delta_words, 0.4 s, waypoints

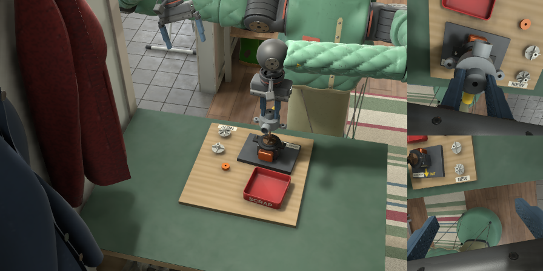R -102 940 1428, 24 91 -34, -93 31 18, 110. L 150 1028 1163, 0 100 0, -93 0 37, 29. Base. Camera 2052, -3 69 72, 100 5 0

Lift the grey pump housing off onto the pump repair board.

R left 1 down 1 near 1 L left 109 up 15 near 103 tipaway 0 close 7 B500500500
